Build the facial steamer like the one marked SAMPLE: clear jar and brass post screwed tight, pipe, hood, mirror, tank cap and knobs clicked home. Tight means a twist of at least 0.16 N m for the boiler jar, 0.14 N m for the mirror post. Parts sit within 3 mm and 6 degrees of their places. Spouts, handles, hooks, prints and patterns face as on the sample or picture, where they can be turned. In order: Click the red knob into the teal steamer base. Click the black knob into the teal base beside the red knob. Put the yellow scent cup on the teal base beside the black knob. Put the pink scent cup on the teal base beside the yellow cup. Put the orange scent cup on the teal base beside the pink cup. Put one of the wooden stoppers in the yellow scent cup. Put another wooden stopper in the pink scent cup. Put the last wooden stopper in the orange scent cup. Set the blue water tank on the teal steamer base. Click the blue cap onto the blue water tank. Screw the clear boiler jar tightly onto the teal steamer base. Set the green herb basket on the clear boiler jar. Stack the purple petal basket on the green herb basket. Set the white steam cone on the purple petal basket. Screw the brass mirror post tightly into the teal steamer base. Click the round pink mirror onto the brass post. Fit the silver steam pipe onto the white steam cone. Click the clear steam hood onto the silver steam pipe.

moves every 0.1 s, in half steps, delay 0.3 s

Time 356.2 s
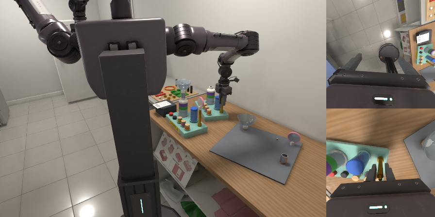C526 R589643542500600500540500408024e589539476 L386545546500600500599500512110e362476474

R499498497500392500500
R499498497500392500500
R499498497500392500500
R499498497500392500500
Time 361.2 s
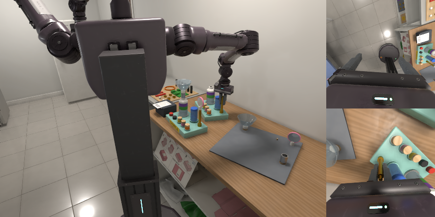C526 R589643542500600500439500579013e589538477 L386545546500600500599500512110e362476474

R499498497500608500500
R498498496500608500500
R498498496500608500500
R498498496502608501500
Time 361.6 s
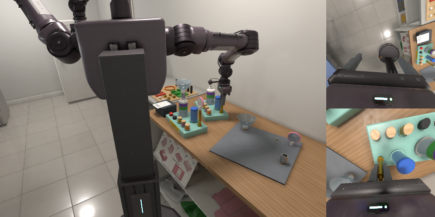C526 R589643542500600500516500599013e589538477 L386545546500600500599500512110e362476474

R498498496502608501500
R498498496500608500500
R498498496502606501500
R498498496502608501500
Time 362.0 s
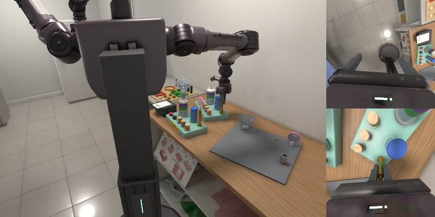C526 R589643542500600500583500555013e589538476 L386545546500600500599500512110e362476474

R497498498500608500500
R497498498500608500500
R497498498500608500500
R497498498500608500500
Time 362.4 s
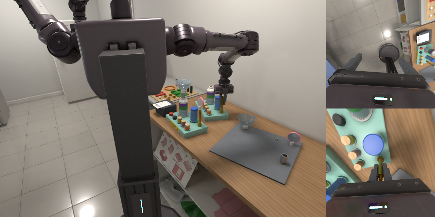C526 R589643542500600500598500478013e589539476 L386545546500600500599500512110e362476474

R497498498500608500500
R497498498500582500500e499500506
R498498496500540500500
hold
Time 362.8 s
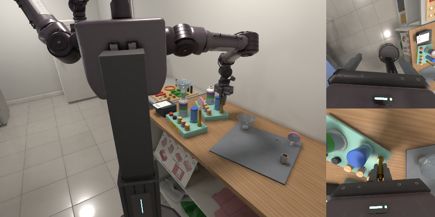C526 R589643542500600500550500414013e589539476 L386545546500600500599500512110e362476474

hold
R499498497500500500511
hold
hold
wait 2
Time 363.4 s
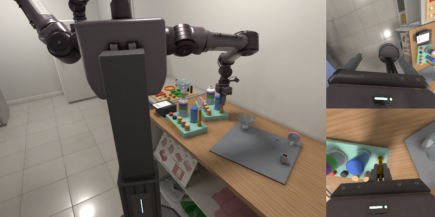C526 R589643542500600500534500406013e589539476 L386545546500600500599500512110e362476474

R497498498
R497498498501492498500
R497498498501454498500
R499498497500414500500
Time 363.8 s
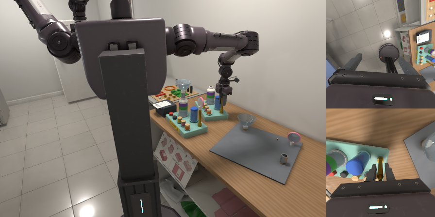C526 R589643542500600500534500406024e589539476 L386545546500600500599500512110e362476474

R499496497500396500500
R499496497500392500500
R500498496500392500500
R500498496500392500500
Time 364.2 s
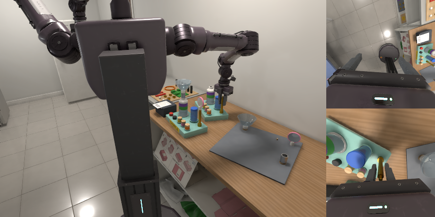C526 R589643542500600500578500437024e589539476 L386545546500600500599500512110e362476474

R499498497500392500500
R499498497500392500500
R499498497500392500500
R500498500500394500500
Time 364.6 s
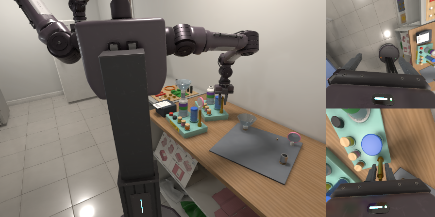C526 R589643542500600500599500514024e589538476 L386545546500600500599500512110e362476474

R500498500500394500500
R498498499502392501500
R498498499503392499500
R498496499501392498500
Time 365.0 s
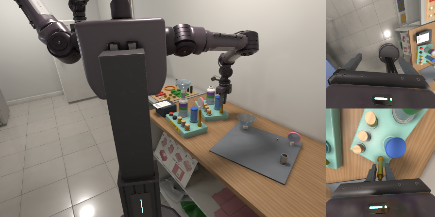C526 R589643542500600499558501581024e589539477 L386545546500600500599500512110e362476474

R499496497500392500500
R497498498500392500500
R497498498500394500500
R498498499500392500500
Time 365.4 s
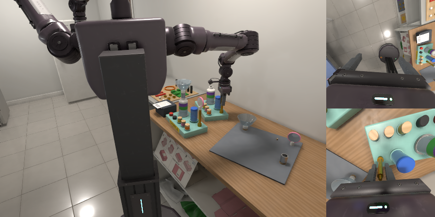C526 R589643542500600500480500598024e589538477 L386545546500600500599500512110e362476474

R498498499500392500500
R497498498502392501500
R497498498502392501500
R497498498501392498500e499498506
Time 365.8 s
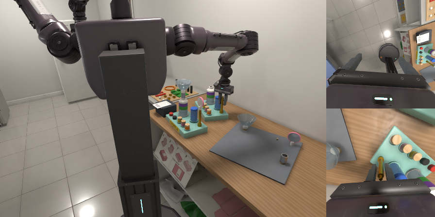C526 R589643542500600499415500553024e589539477 L386545546500600500599500512110e362476474

R497498498501392498500
R497496498500394500500
R498498496500394500500
R498498496500392500500
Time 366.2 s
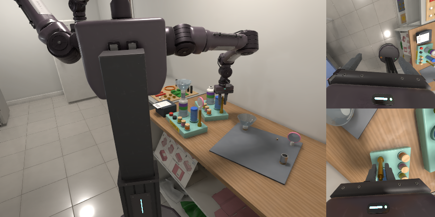C526 R589643543500600500403500474024e589538477 L386545546500600500599500512110e362475474

R498498496500392500500
R498498496500400500500
R498498496500438500500
R498498496500478500500
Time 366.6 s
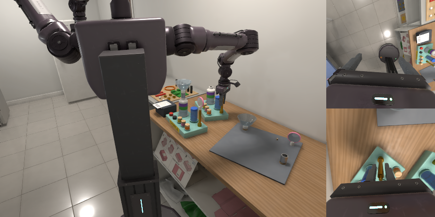C526 R589643542500600500453500412024e589538477 L386545546500600500599500512110e362476474

hold
hold
R499498497500502500476
hold
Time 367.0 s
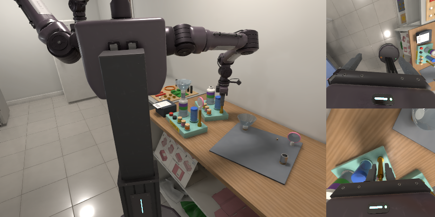C526 R589643542500600500479500402024e589537477 L386545546500600500599500512110e362476474

hold
hold
hold
hold
R497496498500506500500
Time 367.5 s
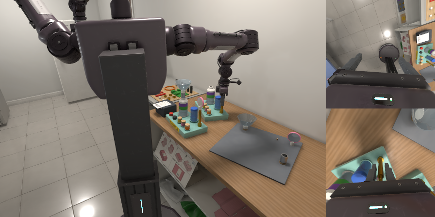C526 R589643542500600500478500402019e589537477 L386545546500600500599500512110e362476474

R498498499500544500500
R498498499500586500500
R498498499500604500500
R498498499500606500500
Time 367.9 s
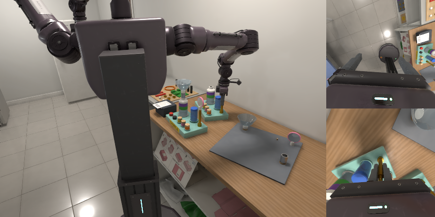C526 R589643542500600500472500404013e589538477 L386545546500600500599500512110e362476474

R498498499500608500500
R498498499500608500500
R499498497500608500500
R499498497500608500500
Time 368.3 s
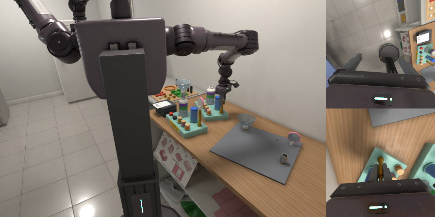C526 R589643542500600500413500451013e589538477 L386545546500600500599500512110e362476474

R501498498500608500500e499496509
R501498498500608500500
R499498497500608500500
R499498497500608500500
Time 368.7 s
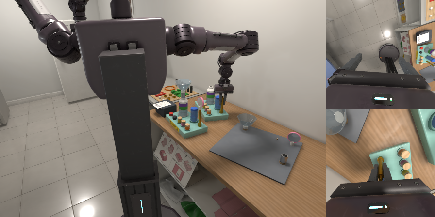C526 R589643542500600500405500530013e589538477 L386545546500600500599500512110e362476474

R499498497500608500500
R499498497500608500500
R499498497500608500500
R500498496500608500500
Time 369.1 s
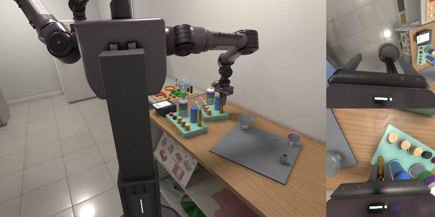C526 R589643542500600500457500590013e589538477 L386545546500600500599500512110e362476474

R500498496500608500500
R499498494500606500500
R498498496500608500500
R498498496500608500500
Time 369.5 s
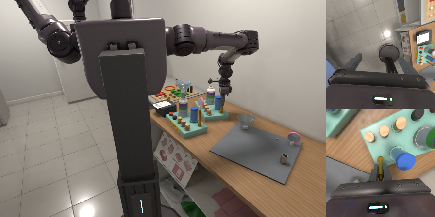C526 R589643542500600500536500593013e589538477 L386545546500600500599500512110e362476474

R498498496500608500500
R498498496500608500500
R498498496500608500500
R498498496500608500500
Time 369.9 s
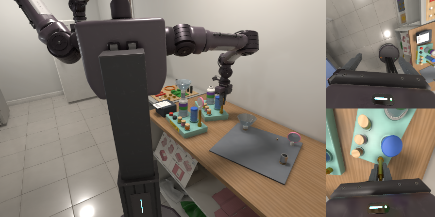C526 R589643542500600500593500538013e589538476 L386545546500600500599500512110e362476474

R498498496500608500500
R497498498500608500500
R497498498500608500500
R497498498500600500500
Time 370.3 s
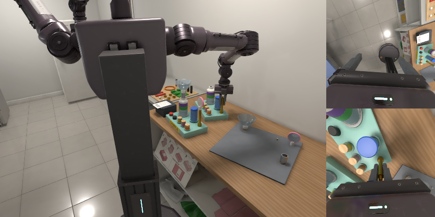C526 R589643542500600500591500458013e589539476 L386545546500600500599500512110e362476474

R497498498500562500500
hold
hold
R498496496500500500500
